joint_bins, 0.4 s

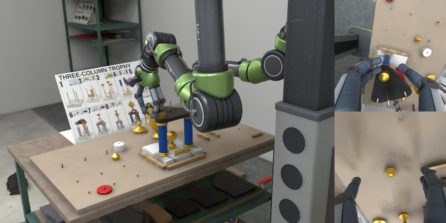R joints -7 12 75 -14 -49 -157, 604 -177 64, 0 1 -100, -98 18 0, 126, tips 0 -75 145, 12 74 147, -12 74 147. L joints -12 -14 129 -13 -77 -161, 416 172 213, 0 -1 -100, 99 15 0, 36, tips 0 27 145, 12 -27 147, -12 -26 147. Torso joints 781. Base. Camera -659 840 638, 78 -54 -32, -58 -82 -4

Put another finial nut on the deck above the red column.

128 128 128 128 128 128 255 128 128 128 128 128 128 128 128 128 139 147 83 100 141 177 72 128 128 128 128 128 128 128 128 128 128 128 128 128
